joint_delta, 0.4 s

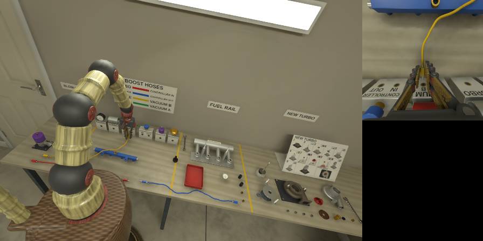R joints 8 30 43 78 0 28 3, 607 -84 907, 1 0 -100, 20 98 0, 13. Torso joints 376. Base. Camera -298 -264 1867, 75 -16 -64, -9 -98 15

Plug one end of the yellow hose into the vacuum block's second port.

R500506497494500504496487 B500500500
